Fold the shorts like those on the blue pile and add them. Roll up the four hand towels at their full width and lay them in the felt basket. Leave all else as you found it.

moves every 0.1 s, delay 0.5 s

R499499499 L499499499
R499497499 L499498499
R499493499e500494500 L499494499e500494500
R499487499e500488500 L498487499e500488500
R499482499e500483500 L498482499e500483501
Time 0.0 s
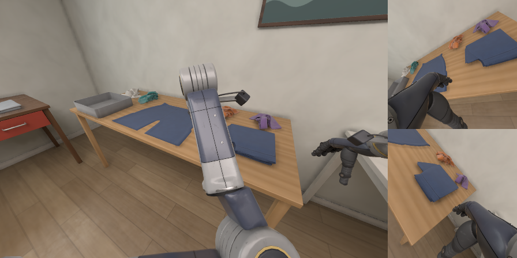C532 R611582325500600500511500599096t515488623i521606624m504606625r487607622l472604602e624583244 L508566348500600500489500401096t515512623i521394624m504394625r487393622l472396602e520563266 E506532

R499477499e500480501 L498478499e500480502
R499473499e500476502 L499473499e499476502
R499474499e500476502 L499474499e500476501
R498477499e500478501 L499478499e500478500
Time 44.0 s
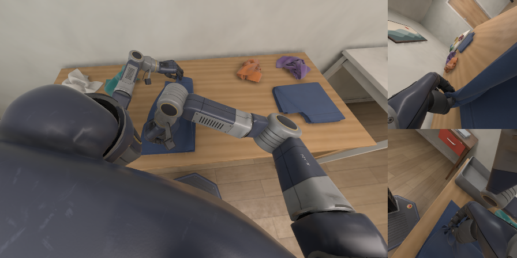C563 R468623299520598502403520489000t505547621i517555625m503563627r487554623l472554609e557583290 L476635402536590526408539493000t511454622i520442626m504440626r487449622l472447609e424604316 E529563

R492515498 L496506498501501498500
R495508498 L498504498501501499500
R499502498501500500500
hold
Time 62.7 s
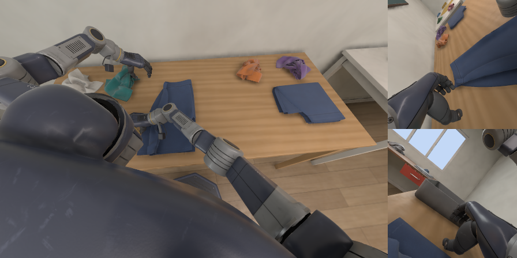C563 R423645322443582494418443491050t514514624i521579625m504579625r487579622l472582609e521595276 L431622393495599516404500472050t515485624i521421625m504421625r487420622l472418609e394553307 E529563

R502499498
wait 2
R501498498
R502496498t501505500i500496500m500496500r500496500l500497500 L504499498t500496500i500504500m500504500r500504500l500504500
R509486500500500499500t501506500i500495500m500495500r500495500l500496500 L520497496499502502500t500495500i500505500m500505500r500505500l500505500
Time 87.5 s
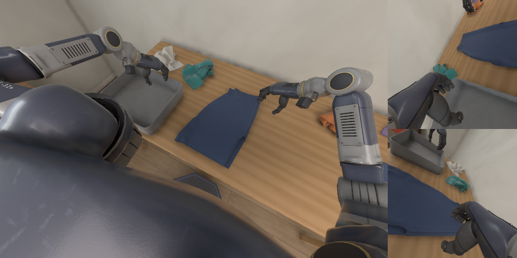C563 R578612336500600500441500581060t515509624i521584626m504584625r487585622l473587609e609594249 L456612374496600508410500457061t515491624i521416625m504416625r487415622l472413609e390543300 E529563

E493497
E471488
E439476
E413465
E405462
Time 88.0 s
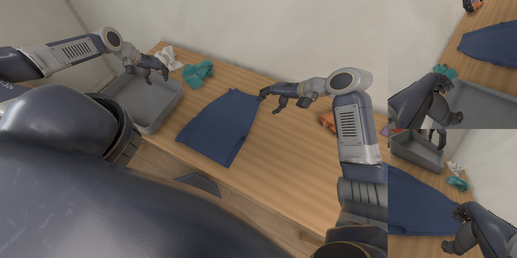C563 R578612336500600500441500581060t515509624i521584626m504584625r487585622l473587609e609594249 L456612374496600508410500457061t515491624i521416625m504416625r487415622l472413609e390543300 E529563

E418467
E448480
hold
hold
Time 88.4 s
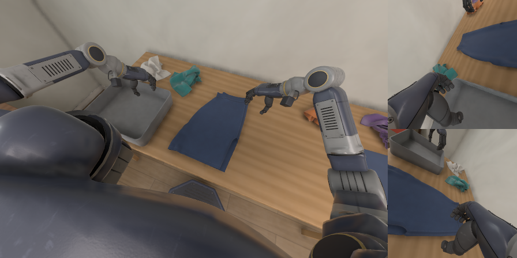C559 R562613346500600500429500571060t515509624i521584626m504584625r487585622l473587609e605595264 L435613365495600507418500443061t515491624i521416625m504416625r487415622l472413609e382544281 E520559

hold
hold
hold
hold
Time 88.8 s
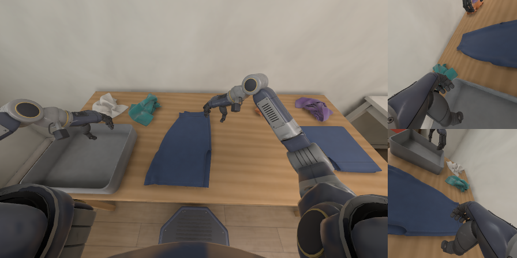C552 R523615358500600500410500544060t515509624i521584626m504584625r487585622l473587609e590597295 L397615336493600505440500420061t515491624i521416625m504416625r487415622l472413609e373546239 E501552

R501501506499504501500t500501500r500498500l500498500 L514500511499498498500t500498500i500501500r500502500l500503500
R501502513498508501500t500507500i500498500m500498500 L528502524498497496500t501493500i500503500m500502500
R501503516498510502500t500503500l500498500 L533503529498497496500t500497500e501493540
R500503515499510502500t500507500i500497500 L532503528498496496500t500494500i500504500m500502500
R500503514499509502500t500499500i500499500m500499500 L532501527498496496500t500502500i501500500
R500502514499509502500 L532501527498496496500
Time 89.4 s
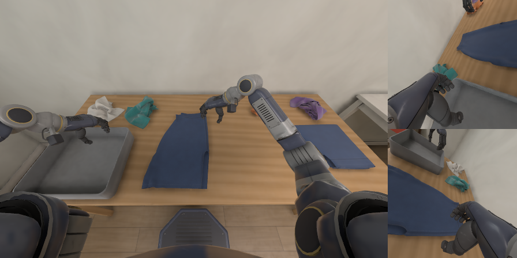C551 R520615359500600500410500543060t515509624i521584626m504584625r487585622l473587609e589597297 L395615334493600505442500419061t515491624i521416625m504416625r487415622l472413609e373546237 E500552

R501502514498510501500 L532502527498497496500i500499500
R501502515498510501500 L531503527498497496500e511499539
R500503515499509502500 L532503527498496496500e513498537
R500503514499509502500 L532502528499496496500e515501537
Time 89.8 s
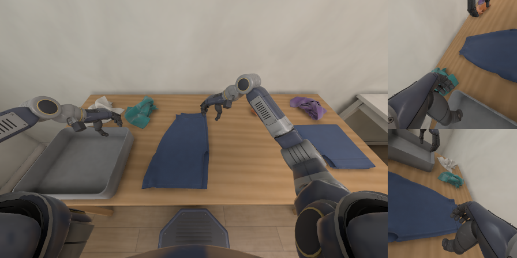C551 R520616365497600497416500555054t515513624i521582626m504583625r487583622l473584609e587596298 L408616345499600501446500416054t515487624i521419625m504417625r487417622l472416609e373543252 E500552

R501502514498510502500 L532502527499496496500e516504535
R501502514498510502500 L532502527498496496500e518505534
R500503514499509501500 L531502527498496496500e520507534
R500504515499509501500 L531503527498497496500e521507531
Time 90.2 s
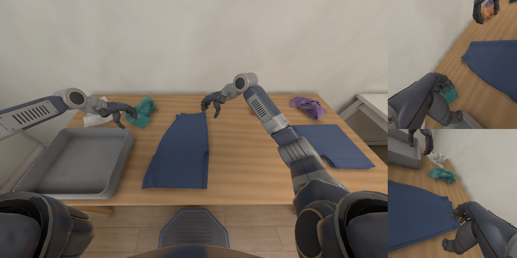C551 R520617372495600494425500566055t515512624i521582626m504582625r487583622l473584609e585595300 L422618357505600497450500413056t515488624i521418625m504418625r487417622l472416609e377543268 E500552

R498508515499509502500 L532508524499496497500
R497513515499509503500 L533513521500495497500
R495516515499509503500 L534516520500496498500
R495516516499510503500 L533517520500496498500
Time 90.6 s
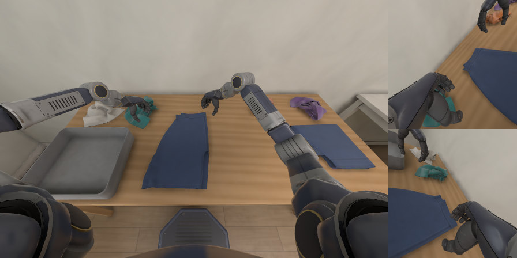C551 R520619378491599492436500577055t515512624i521582626m504582625r487583622l473584609e582594302 L436619370512599494456500410056t515488624i521418625m504418625r487417622l472416609e384544284 E500552

R495516516499509503500 L533516521500495498500e531510526
R495517515499509503500 L533516521500495498500
R495517515499509503500 L534515521500495498500
R495516515500509503500 L533516520500495498500
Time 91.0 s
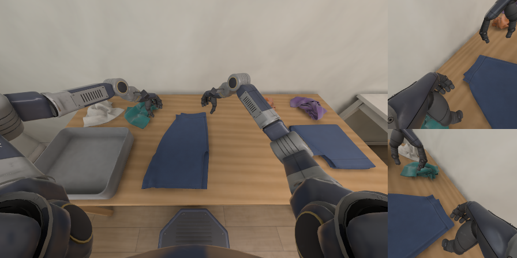C551 R519623385487599492447500585055t515512624i521582626m504582625r487583622l473584609e579594304 L450623381518598493461500408056t515488624i521418625m504418625r487417622l472416609e394547297 E500552

R495515515500509503500 L533516520500496498500
R496515514499509502500 L530515518500496498500
R497509508500506501500 L518509510
L506502503
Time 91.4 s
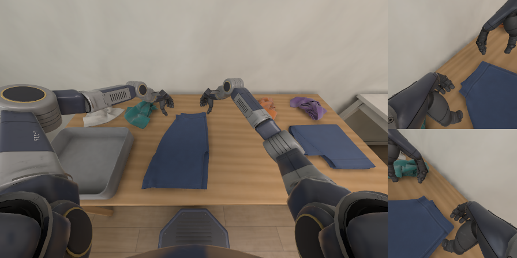C551 R516630393481598491459500591055t515512624i521582626m504582625r487583622l473584609e573595306 L465631391521597493467500405056t515488624i521418625m504418625r487417622l472416609e406552308 E500552

R500498498 L500498499
hold
hold
hold
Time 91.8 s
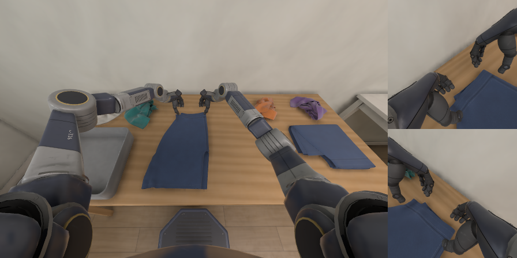C551 R514637399476597493470500596055t515512624i521582626m504582625r487583622l473584609e567594308 L478637399525597493473500404056t515488624i521418625m504418625r487417622l472416609e421561315 E500552

hold
R499499499
hold
hold
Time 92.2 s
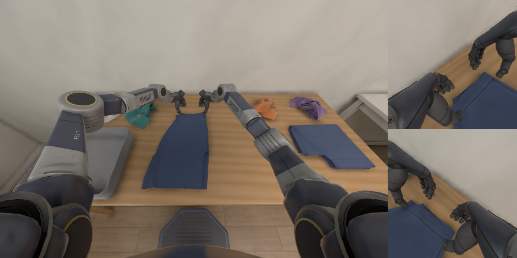C551 R513638401475597494474500597055t515512624i521582626m504582625r487583622l473584609e566594308 L481639401525597493474500403056t515488624i521418625m504418625r487417622l472416609e423562316 E500552

R500499499
hold
R500503499t500494500i500505500m500505500r500505500l500505500 L501503500t500505500i500495500m500495500r500495500l500495500e506502501
R499510500 L503510502
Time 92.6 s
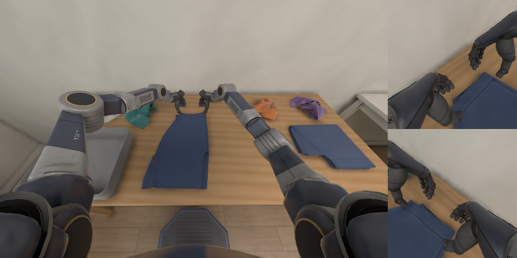C551 R513639401475597494474500597055t515512624i521582626m504582625r487583622l473584609e566594308 L481639401525597493474500403056t515488624i521418625m504418625r487417622l472416609e423562315 E500552

R498516501m500504500r500504500 L505515503m500496500r500496500
R498517502 L505517504
R498518501 L504518503
R499520499 L502520500
R500519498 L500519498
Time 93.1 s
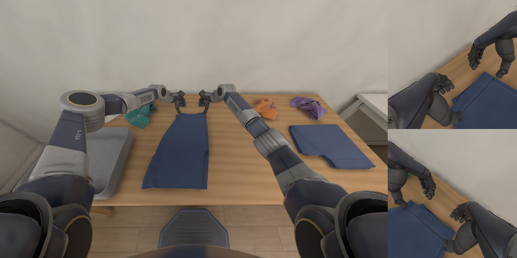C551 R513640402475597494474500596059t515510624i521584626m504584625r487585622l472587609e566594308 L481640401525597493474500403060t515490624i521416625m504416625r487415622l472413610e424562316 E500552

R500514498 L499514498
R501508498 L500508498
L500503498
R500501498
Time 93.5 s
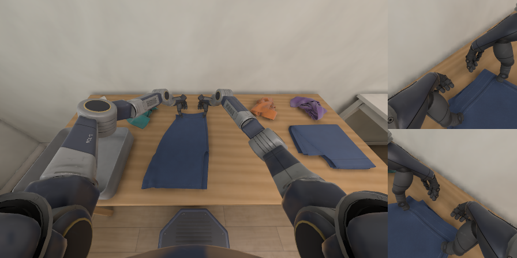C551 R512648403475597493474500596065t515507624i521587626m504587625r487587622l473589609e562595308 L483648403525597493474500403065t515493624i521414625m504413625r487413622l472411609e429569316 E500552

hold
Lt500500501
R500501498t500502500r500496500l500496500 Lt500497500i500501500r500504500l500504500
R500501497t500508500i500498500m500498500r500494500l500495500 L500501497t500492500i500504500m500502500r500506500l500506500
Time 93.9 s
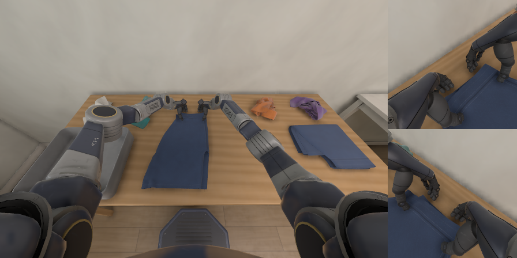C551 R512653403475597494474499596065t515507624i521587626m504587625r487587622l473589609e560596308 L483653403525597494474500403065t515493624i521414625m504413625r487413621l472411609e431575316 E500552

R501501496t500516500i500494500m500496500 L500501495t500485499i500507500m500504500
R501501495t501527497i500487499m500492499l500498500e504499500 L499501494t501474496i500513499m500507499
R501501495t501527496i500486499m500491499r500496500l500497500 L499501495t501474496i500513499m500508499r500504500l500503500
R502501495t499496500i500499500m500496500l500497500 L500501495t499505501i500500501m500504500l500502500
Rt499488502i500501501m500497501r500495500l500496500 L500501495t499512503i500498501m500504501r500505500l500503500
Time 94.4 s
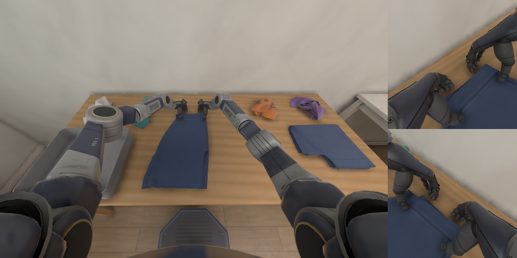C551 R512653403475597494474499597065t515507624i521587626m504587625r488587622l473587609e560596308 L483653404525597494474501403065t515493624i521414625m504413625r488414621l472414610e431575316 E500552

R501501495t499484502i500503500r500495500 L499501494t499506502i500501500m500500501r500510500l500507500
R501501494t499495501i500497500m500496500r500495500l500496500 L499501494t500494499i500506499m500501500r500508500l500507500
R502501494t499503500m500500499r500494500l500494500 L499501494t499504500i500502500m500502500r500502500l500502500
R502501495t499499500i500499500m500499500r500498500l500499500 L499501495t499503501i500502501m500505500r500501500l500501500
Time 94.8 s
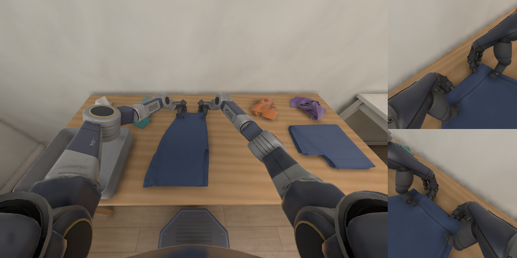C551 R512653402475597494474499596030t516531622i521574625m504578625r488582622l473582609e562597308 L483653402525597494474501403030t516468621i521427624m504420625r488418621l472418609e430574316 E500552

R501501495t499502500i500498500m500498500r500494500l500495500 L499501495m500505500
R501501495t500513497i500492498m500494499l500496500 L499501494t499500501i500504500m500505500r500504500l500504500
R501501495t501526492i499485497m500491498l500495500 L499501494t499502500m500501499r500505500l500505500
R502501496t502533488i499481495m500489497r500497500l500496500 L499501495t499493498i500507498m500503499r500507500l500507500
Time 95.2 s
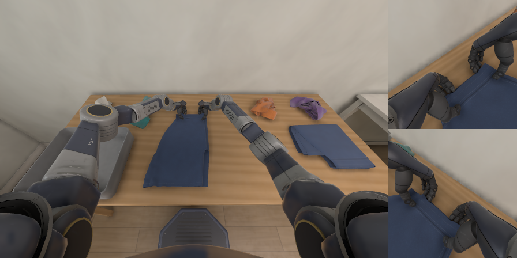C551 R513653400475597494474499597041t516520624i521576625m504576625r488576622l473578609e563598307 L482653401525597494474500403035t516474623i521427625m504422625r488427621l472425609e428573316 E500552

Rt502523491r500496500l500496500 Lt500486497i500510498m500505499
Rt500507499i500493499m500494500r500493500l500494500 Lt500486497
Rt499498502i500496500m500498501r500493500l500495500 Lt500491498r500503500
Rt499494503i500497500r500493500l500495500 L500501497t499498500m500502500r500504500l500503500
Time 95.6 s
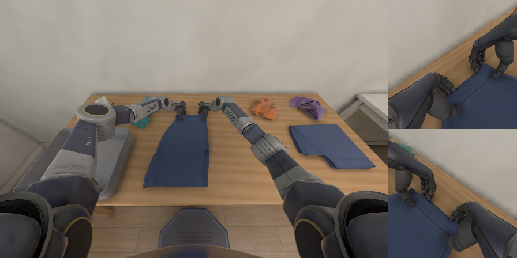C551 R513653399475597494474500596034t516525624i521573625m504574625r488571622l473573609e564599306 L482653400525597494474500403032t517474624i521428626m504427625r488427621l472426609e427573315 E500552

Rt499494503i500498500m500499501r500493500l500495500 Lt499502501i500502500r500504500
Rt499493503i500500501m500500501 Lt499504501i500501500r500504500l500503500
R500501497t499493503i501501501 Lt499504501r500504500l501502500
Rl500498500 Lt499504501l501502500
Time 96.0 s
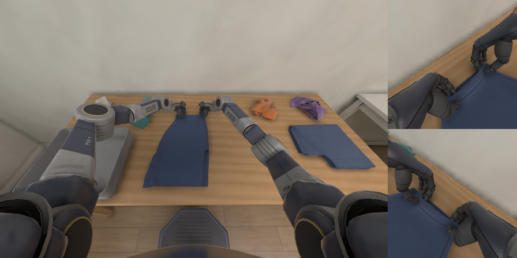C551 R513653399475597494474499596001t517546618i520562623m504563623r488567622l472567609e565599305 L482653399525597494474500403014t517463622i521437624m504432624r488433621l472432609e426572315 E500552

Rr500498500 Lt499504502i500499501m500500501
Rt499496501 Ll500501500
R501501497 Lt499504501
R501501496t499494501i500502500m500501500r499502500l500503500 L499501495t499505501i500499500r500499500l500498500
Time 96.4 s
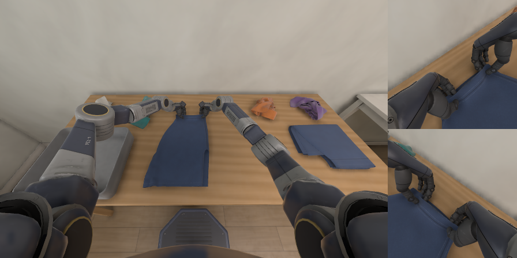C551 R513653399475597494474499596007t516540622i520561624m504563625r488561622l472562609e565599305 L482653399525597494474501403014t516464622i521438624m504433624r488437622l472436609e426572315 E500552

R501501495i500502501m500500501r500503500l500505500 L499501494t499503501i500501500e500496500
R502501494t499495502m500501501r500504499l500505500 L499501494t499498500i500503499m500501500r500502500l500501500e500496500
R502501494t500498501i500501500r500498500l500499500 L499501494t500490497i500507498m500503499e499500500
R502501495t500509498i499494498m500497499r500496500l500496500 L499501494t501480493i499512496m500507498
R502502495499500500500t502521492i499487496m500493497r500495500 L499502494t503471486i499517493m500509496
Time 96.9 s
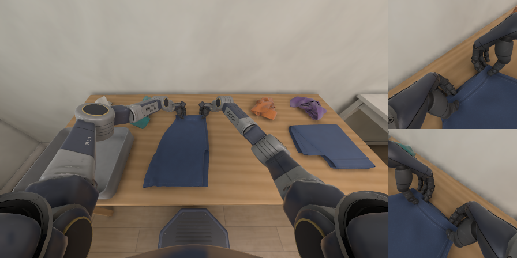C551 R513653399475597494474499596011t516536623i521561625m504563625r488559622l472560609e565599305 L482653399525597494474501403016t516466623i521437625m504433625r488438622l473437609e426572315 E500552

R502501494t503531485i499482493m500490496 L498502494t503475487i499516494m500508497r500502500l500501500
R502501494t503527486i499485494m500491497l500498500 L498501493t503477488i499517494m500507498r500503500l500502500
R502501495i499484494r500498500 L498501493
R502501495t503524487r500498500l500498500 L498502494t503477488i500519493m500506498r500503500l500502500
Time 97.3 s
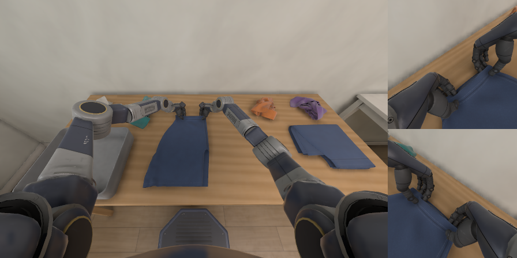C551 R513653397475597494474499596014t516535623i521563625m504564626r488562622l472563609e566600304 L482653398525597494474501403010t516462622i521439625m504435625r488439622l473438609e425570315 E500552

Rt503525486i500482493m501493497r500497500l500498500 Lt503477487i500521492m500507497r500504500l500503500
Ri500481493m501492497r500497500l500498500 Lt503477487
Rr500497500l501498500 Li499522491m501507497l500503500
Rt503525486i500480492 Lt503477487i501523491
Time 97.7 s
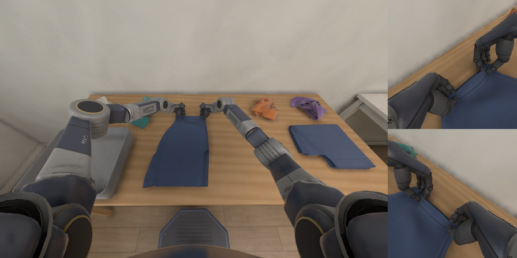C551 R514653396475597494474500596000t516545621i520559624m504558624r488558622l472560609e568601303 L481653396525597494474501403000t516454620i520440625m504440624r488440622l473439609e424569315 E500552

Rt504526486m500492497r500497499l500498500 Lr500502499
Ri501480492 Lt501477487r500502500
Rm500491496l500499500 Lm500506498l500501500
Rt504527485i501479492 Li496524490r500502500
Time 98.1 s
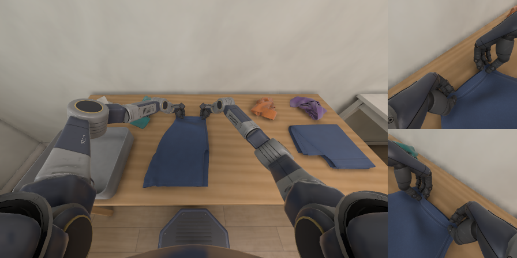C551 R514653395475597494473500596000t516545621i519560625m505557624r488556622l472557609e568602302 L481653396525597494474501403000t516453620i518439626m503442623r488443622l472442609e423568315 E500552

R501499498r500499500l500499500 L500500497t501477487
R501495497 L500495496t501476487
R500490497t501525486m500492497r500499500 L500491496l500501500
R500487497t500518491i494483494m500494498l500499500 L499488496t501480489i497522491m500505498
R500486497t499510496i494487496m500497499r500499500 L499486496t500487494i497519493m500503499r500501500
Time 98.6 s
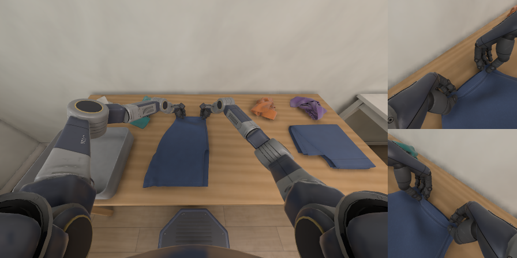C551 R514653395475597493473500596000t517545621i521560625m504556624r488554621l472555609e568602302 L481653396525597494474501403000t519452620i524439626m504444623r488445622l472444609e423568315 E500552

R500483495t499508497i495488496r500499500 L500483495t499494497i498515495m500501500l500501500
R501481493r500498500l500499500 L500481492
R501480492 L500480492t500493497
R500480492m501496499e502498501 L500480492t500492497i499515495e498481499
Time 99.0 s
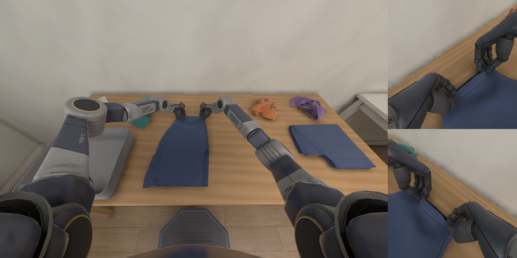C551 R514651394475597493474500596000t519548621i526559626m504555624r488553621l472554609e569602302 L481651395525597494474500403000t518452620i523439626m504444623r488447622l472445609e422566315 E500552

R500480493e506495501 L500480492t500489496i499516495m501502499
R501483493e507494502 L500483493t500492497i499515495m500501499
Rt500510496 L500491496
R500497498 L500496498r500501500
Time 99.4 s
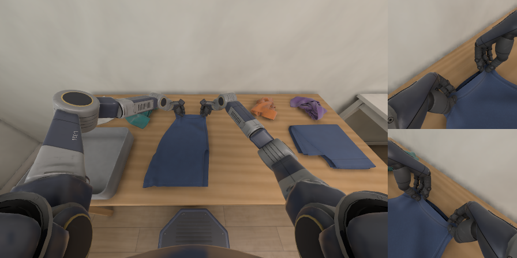C551 R514645393475597493474500597000t516547622i522559626m504555624r488551621l472553609e571602301 L481645393525597494474500403000t517453621i521439626m504444624r488447622l472446609e420560314 E500552

L499499499
hold
hold
hold
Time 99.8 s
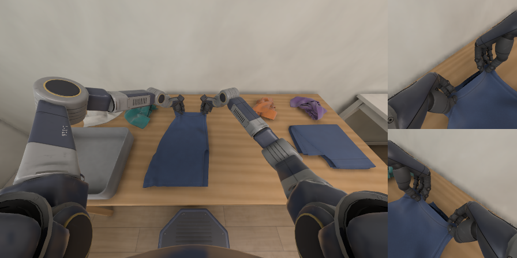C551 R514637390475597493474500596000t517546622i522559626m504555625r488550621l472553609e574600301 L481637390525597494474500403000t517453621i521439627m504444624r488448622l472446609e418551314 E500552

L501505502
L503512505
L503516506
L503516506
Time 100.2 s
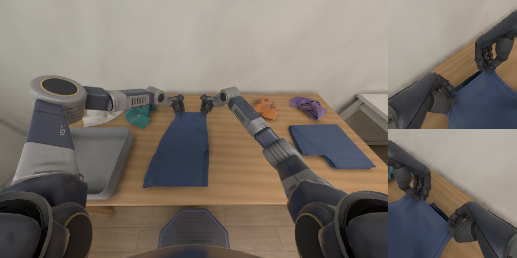C551 R514636390475597493474500596000t517546622i522559626m504555625r488550621l472553609e574600301 L481636390525597493474500403000t517453621i521439627m504444624r488448622l472446609e418551313 E500552

L503515505
L502513505
Rt500512495i498486495 L502508503
Rt501515493i498484494m500495497 L500503500t500488495i499517494m501503499
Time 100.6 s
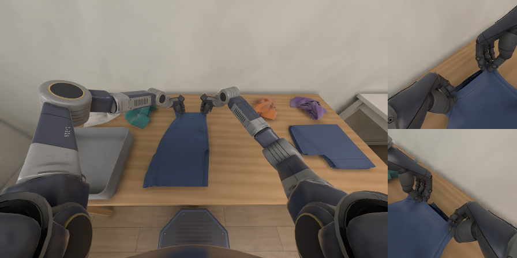C551 R514636390475597493474500596000t517546622i522559626m504555625r488550621l472553609e574600302 L482640392525597493474500403000t517453621i521439627m504444624r488448622l472446609e419554314 E500552

Rt501519491i498482493m500493497 Lt501485493i499519493m501504499
Rt502522488i498480492m501492496 Lt501482490i499521492m501505498
Rt503526485i498477490m501491496 Lt501481490i498522492
Rt503528483i497476489m501490495l500499500 L500498501t500488494i498517494m500503499r500498500l500498500
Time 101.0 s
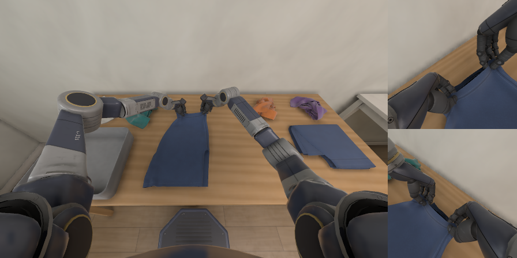C551 R514636390475597493474500596000t517546622i522559626m504555625r488550621l472553609e574600301 L483646395525597493474500403000t517453621i521439627m504444624r488448622l472446609e422562315 E500552

L500498503t498503500i499508497m500498500r500494500l500494500
L500498504t498517503i501498498m500491501r500489500l500489500
Rt502527484 L501498503t498514503i500501498m500495501r500493500l500494500
Ri495476490 L502498503t498522502i500490499m500488501r500488500l500492500
Rt501521489i495480492m501494497 L503498503t500508501i500495500m500496501r500496500
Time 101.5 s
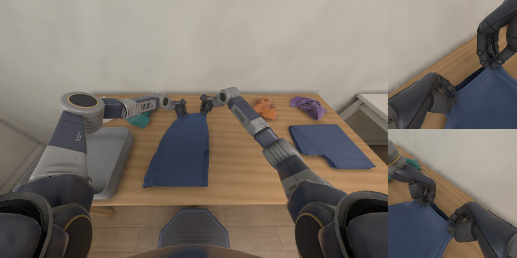C551 R514636390475597493474500596000t516547622i521559626m504555625r488550621l472553609e574600301 L483647395525597493474500403000t518452621i522439627m504445624r488448622l472446609e422563315 E500552

Rt500513494i496484494m500496498 L502497503t500511500i500489500m500489500r500490500l500488500
Rt500509496i498486495m500497499 L501497503t500502500i500497500m500497500r500496500l500494500
L502498503t500509500i500489501m500490500r500489500l500488500
Rr500499500 L502498504t500503500i500497500m500497500r500496500l500497500
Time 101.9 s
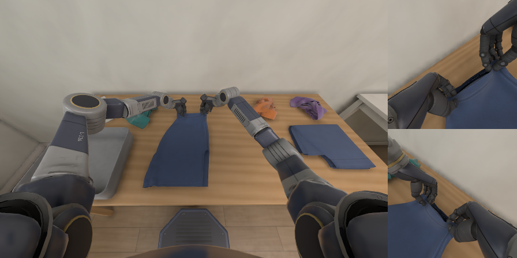C551 R514636390475597493474500596000t518548621i525559626m504553624r488550621l472552609e574600301 L483646397525597493474500403010t515464624i521440625m504439625r488439622l472437609e424564315 E500552

L502497504t500510500i500490500m500490500r500489500l501490500
L501498503t500502500i500498500m500498500r500498500l501499499
L501498503t500510500i500490500m500490500r500490500l500491499
L501498503t500512500i500488500m500489500r500489500l500490499
